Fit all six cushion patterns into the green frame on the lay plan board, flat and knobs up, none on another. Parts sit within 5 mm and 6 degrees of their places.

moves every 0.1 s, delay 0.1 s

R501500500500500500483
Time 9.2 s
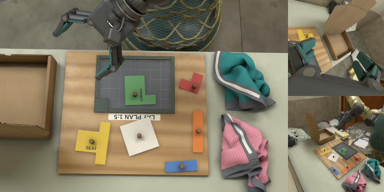C576 R466662314432564464432463564112e406586391

R507506498500499499500
R517516494499498498466
R526526491498498497500
R532533490498497496482
R534536492497497494500
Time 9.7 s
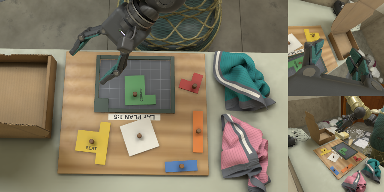C576 R476672311435566461429467562066e413586382

R533537494497498492483
R533538495497500489500e513514470
R532539496496501487500e509517470
R529539498496503486500e506518473
R525538500496505485500
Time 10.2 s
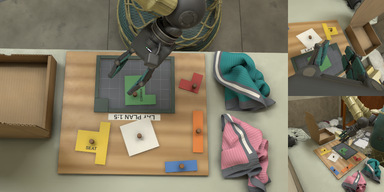C576 R493692308448574457425485565050e421592366

R519532501497505486500
R512524502498505489500
R506514502498504493500
hold
R501500500500500499500
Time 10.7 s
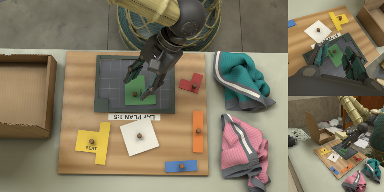C576 R499704309457579457430500571050e422598360

hold
R500500500
R497506498
R493515496
R490522493
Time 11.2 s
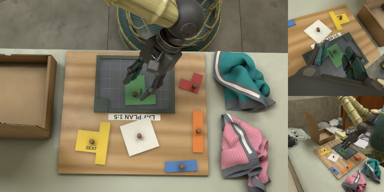C576 R498706308457580457429500571050e421600359

R490523492500500500486
R492519493
R494515496
R497509497
hold
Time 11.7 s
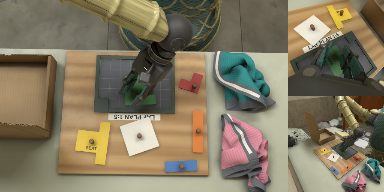C576 R493716305457580458429500571036e419605355

hold
R500500500500500500464
R500500500
hold
hold
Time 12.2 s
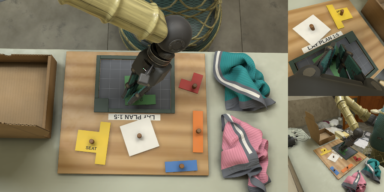C576 R493716305457580458429500571012e419605355

hold
hold
R500489500500496500500
R500480500500491500500
R500483500500487500500e479499516
R500493499500483500500
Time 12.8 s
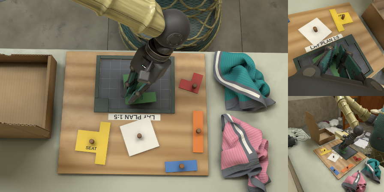C576 R493710305463580453422500562012e414604360

R499499497500481500500
R499499499499481500500
R500499499499481499500
R500501499500481500500
R499501499500481500500
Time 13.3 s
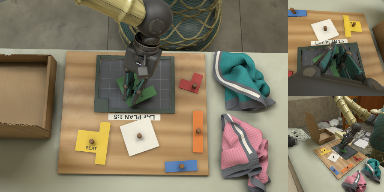C576 R493710304481580443405500531012e401608368

R500500499500481500500
R500499499500481499500
R500499499500481499500
R500500499500481500500
R500500499500481500500
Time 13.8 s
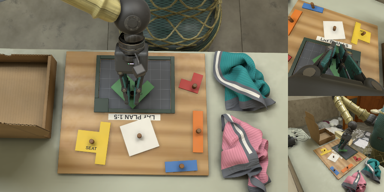C576 R493710303503580440400501496012e388615378

R500500499500481500500
R499499500500481500500
R499499499500481500500
R500500499500482500500
R500500499500481500500e485514514
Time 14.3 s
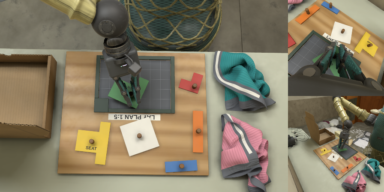C576 R493710303523580445407501462012e378622386

R500500500500481500500
R500501500500482499500
R500503500501483500500
R500507500501487500500
R500509499500492500500
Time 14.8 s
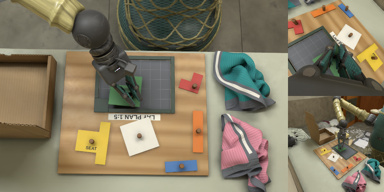C576 R492711303540580455424502436012e373628391

R500507500
hold
hold
hold
hold
R501502500500499500500
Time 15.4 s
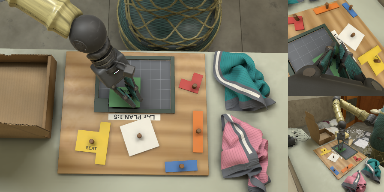C576 R492713302541580456425501433012e373629391

R501504500
R500506500500500501500
R500505499
R500503498
hold
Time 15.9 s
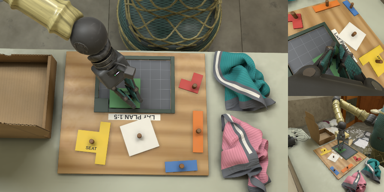C576 R492716302541580456426501433012e373629389

hold
R500500500500500500516
hold
hold
hold
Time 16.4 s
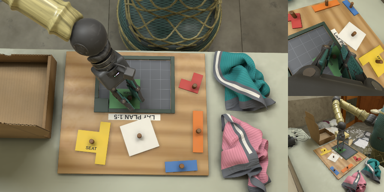C576 R492716302541580456426501433028e373629389

R500499500500500500503
R501490498500501500500
R501478495499502500519
R504475485499507500500
R506480472499512499500
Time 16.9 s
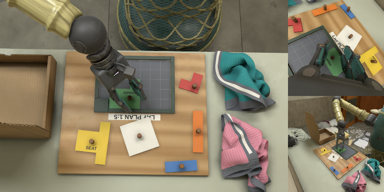C576 R492709299539580454423501437050e375625390

R508489464499515499500
R507496464498515500500
R506500471498513500500
R505503478499510500500
R503502487499506500500
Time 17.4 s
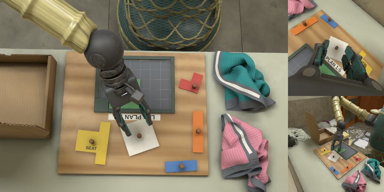C576 R496707282527579444410500457050e387617377

R501501495
hold
hold
R504511493
R507521486500500500486
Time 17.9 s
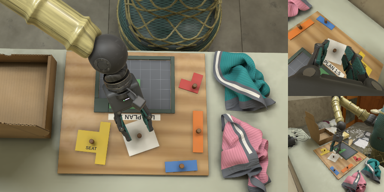C576 R497708280526578443409500458050e389617375

R507522484
R505516488
R503508495
hold
hold
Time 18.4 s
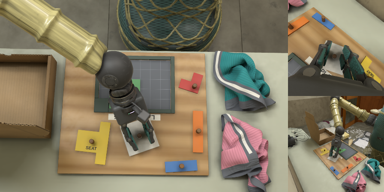C576 R499716275526578444409500459036e392620368

R500499500500500500464
hold
hold
hold
hold
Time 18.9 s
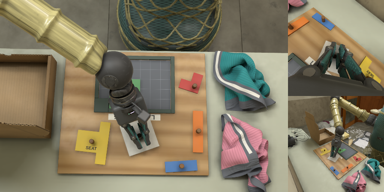C576 R499716275526578444409500458012e392620368

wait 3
R502486504500501500500
R504473510500503500500e498489511
R509472525500508500500
R515481538500512500500
R518491545500514500500
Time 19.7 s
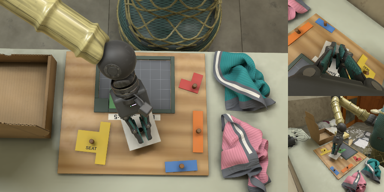C576 R501707282521578442406500466012e393614372

R518498546500515500500
R516507543500514500500
R514514538500512501500
R510518525500508501500
R506518512
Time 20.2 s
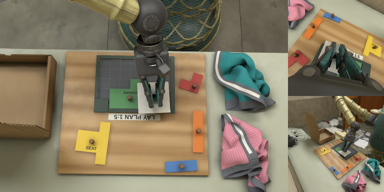C576 R509708303507578438401500488012e401608368

R502512504501501499500
hold
hold
hold
hold
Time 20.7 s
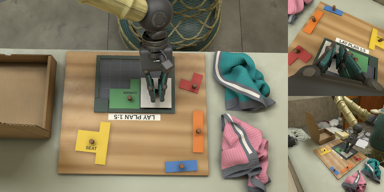C576 R510713306506578438400500491012e404609365

R500502500500500501500
R500503501
R500505500
R500506500
R500505499
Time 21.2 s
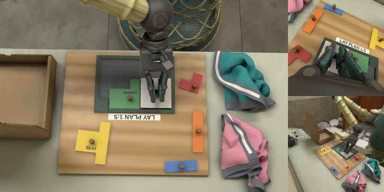C576 R510715306505578438400499491012e405610363

R501503498
hold
hold
R500500500500500500516
hold
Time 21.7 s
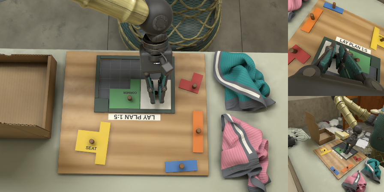C576 R510716305505578438400499491012e405610363

hold
hold
R501500500500500500503
R505489502500502500500
R510475504500504500519
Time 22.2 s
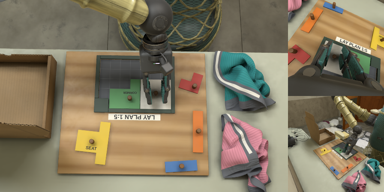C576 R510716305505579438400499492031e406609363

R524473510501508500500
R539481516502512500500
R549492518502515500500
R550497519502517500500
R543501518502515499500
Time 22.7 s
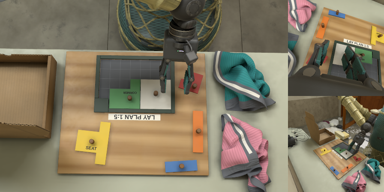C576 R528706312492580440401500512050e434595355

R532503513501511499500
R519503508501506499500
hold
R501500500500500500500
R499500500
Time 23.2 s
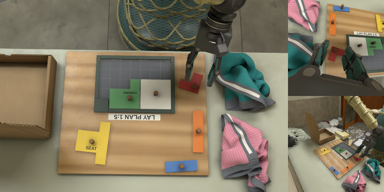C576 R539707317485581443404500526050e448593351

R500500500
R498507494
R495518487500500500486
R495523484e498517485
R497520486
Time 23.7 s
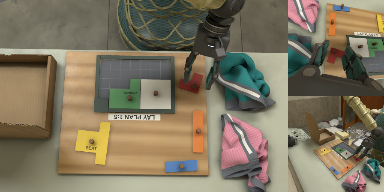C576 R538712314484581443403500526046e448597347

R498511492
hold
R500500500
R500500500500500500464
hold
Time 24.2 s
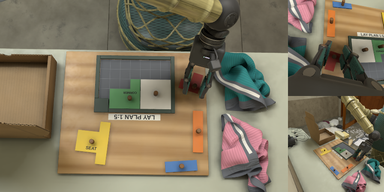C576 R537716311485581443403500526032e448599345

hold
hold
hold
hold
R499489502500496500500
R498480503500492500500
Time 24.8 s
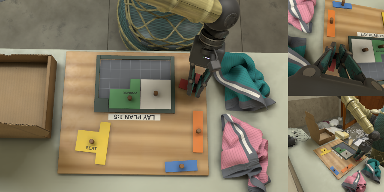C576 R537716311485581443403500526011e448599345

R496482505500488500500
R495492505500484500500
R494498505500482500500
R494499506500482499500
R494500506500481500500
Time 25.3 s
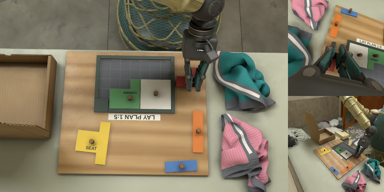C576 R535710314503581441400500496011e431599353

R494500506500481500500
R494500506500482500500
R494500506500482500500
R494500506500482500500
R494500506500482499500
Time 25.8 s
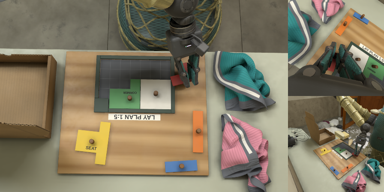C576 R531710317522581445407500462011e414604360

R494500506500481499500
R494500506500481500500
R494500507500482500500
R494500507501482501500
R493500507501482501500
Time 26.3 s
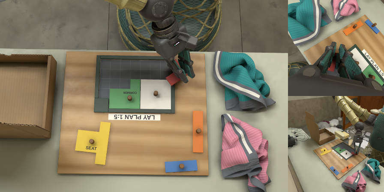C576 R528710320540581456426501433011e400608369

R494500506500481500500e482506516
R494500507500481500500e483508513
R494500506500482500500
R494500506500482500500
R494500506500481500500
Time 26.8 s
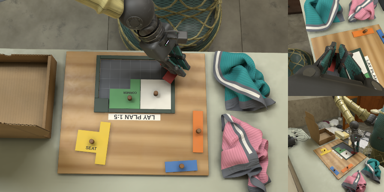C576 R524710324552581472452501412011e391612376

R493500507501481500500
R493500507501481500500
R493501506500481501500
R493501507500481501500
R494501507500482500500
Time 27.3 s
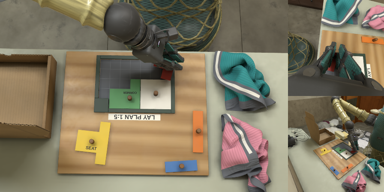C576 R521710327558581492485501401011e381628377

R495503506500484499500
R496507504500488500500
R498510502500492500500
R499507501500496500500
hold
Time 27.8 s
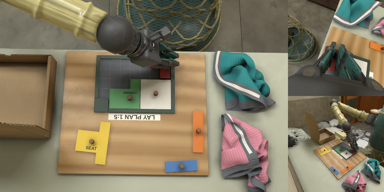C576 R519713329559580504504501400011e378637375

hold
hold
R501500501
R501501501
R502503500
R502504500
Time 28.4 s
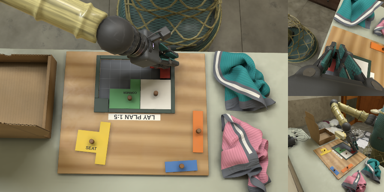C576 R519714329559581504504501400011e378637375

R501505500
R501505501
R502504502
hold
hold
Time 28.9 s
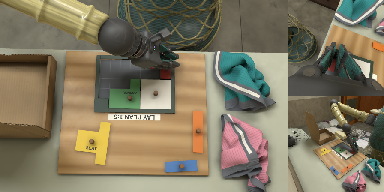C576 R519716329559581504504501400011e379637374

R501500501500500500516
hold
hold
R501500500
R501500500500500500503
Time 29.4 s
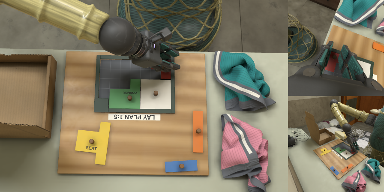C576 R519716330559581503504501400028e379637374

R501491497500501500500
R500478492500502500519
R501474478500504500500
R502480463500508499500
R503491453500510499500
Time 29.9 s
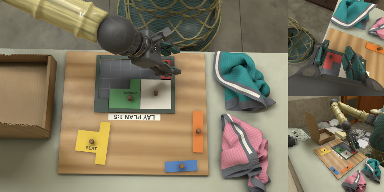C576 R520708323559580501500501400050e380633374

R503497450500510499500
R503499450499511499500
R502499449499511499500
R502500450499511499500
R502500449499511499500
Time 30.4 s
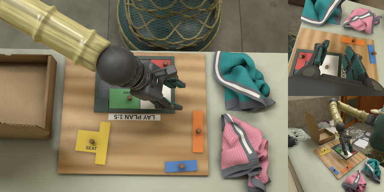C576 R521706296560579489481501402050e388631365

R502500450499511499500
R502500450498511499500
R502500450498511499500e522491483
R502500451499511499500
R502502459499510500500
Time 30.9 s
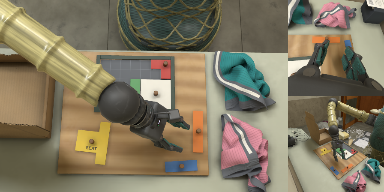C576 R522706269558578477462501407050e399629355

R501504470499507500500
R501503483499504500500
R500502493499502500500
hold
hold
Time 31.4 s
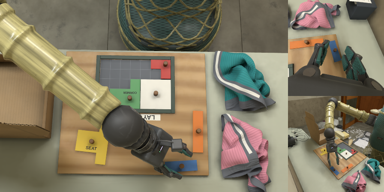C576 R522708258556578471454500411050e403628352

R508510496
R516519492500500500486
R517521491
R513515494
R506508498
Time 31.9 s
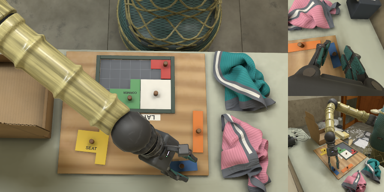C576 R528715255556578472454500411036e409630346

hold
hold
R501499500500500500464
hold
hold
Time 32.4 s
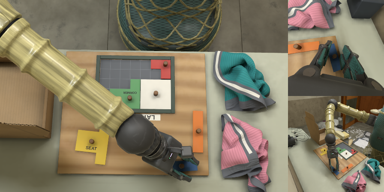C576 R529716255556578471454500411022e410631345

hold
hold
hold
R498484505
R495471512
R490471527500501500500e486477524
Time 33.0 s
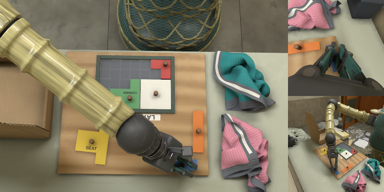C576 R528712256556578471454500411011e407628348

R486483541500502500500e480477531
R482492549e475481535
R481497551501501500500
R482500551
R482501551501501501500
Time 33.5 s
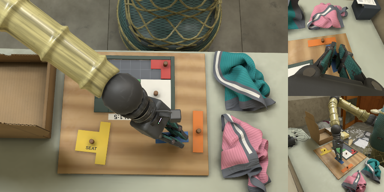C576 R520705279556577469451500413011e395618366

R481501552
R481501551501501500500e478491538
R481501551501502500500e478493539
R482502551e477498539
R483507548501501501500e478503535
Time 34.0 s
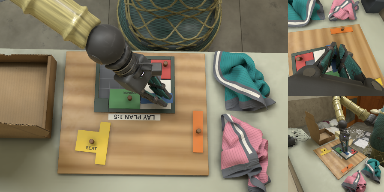C576 R509705306555577468449500414011e383614387

R485513542501501501500
R490518527
R495519514
R499513504
R500505501
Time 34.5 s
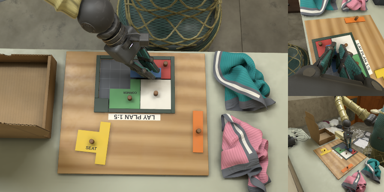C576 R504713321554578468448500415011e378616394

hold
hold
hold
R500501500500501500500
R500503500
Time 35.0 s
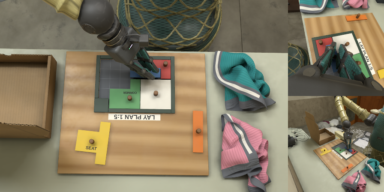C576 R503713321553578467448500415011e378616394

R500505500
R500505500
R501504499
R502503499
R502502499
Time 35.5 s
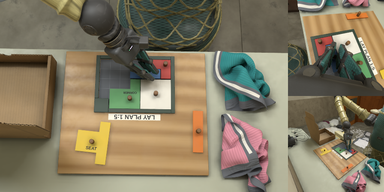C576 R504716321553578467447500415011e379616392

hold
hold
R501500500500500500516
hold
hold
